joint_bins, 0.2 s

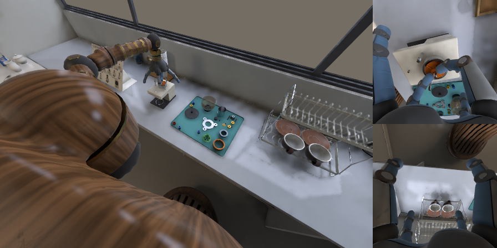R joints 102 97 -63 135 115 -104 -15, 365 -468 1303, 0 0 -100, 61 79 0, 195, tips 0 -110 179, 109 0 179, 0 109 179, -109 0 179. L joints 76 86 -93 80 87 -86 -139, 649 668 1048, 0 0 -100, 81 58 0, 15, tips 0 17 163, 131 0 168, 1 -18 163, -131 0 168. Torso joints 419. Base. Camera 93 42 1652, 47 33 -82, 57 -82 0

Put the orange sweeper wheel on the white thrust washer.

128 127 127 129 127 128 128 255 128 128 128 128 128 128 128 128 128 128 128 128 127 128 125 127 129 131 128 0 128 128 128 128 128 128 128 128 128 128 128 128 130 128 128 128
